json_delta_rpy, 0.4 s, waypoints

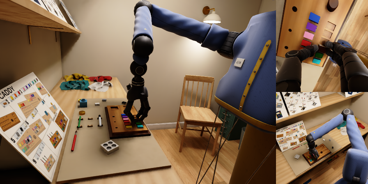R 622 -99 868, -6 -14 -99, -89 -44 11, 22, tips 0 -23 177, 15 18 178, -15 23 178. Base. Camera 740 645 1237, -15 -94 -30, -99 13 8

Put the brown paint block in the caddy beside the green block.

{"arm": {"position": {"x": 1.7, "y": 2.6, "z": -3.2}, "grip": 0.13, "thumb": {"thumb_x": 0.0, "thumb_y": 1.5, "thumb_z": -0.8}, "index": {"index_x": 0.0, "index_y": 1.8, "index_z": -0.1}, "middle": {"middle_x": 0.0, "middle_y": -3.4, "middle_z": -1.1}}}
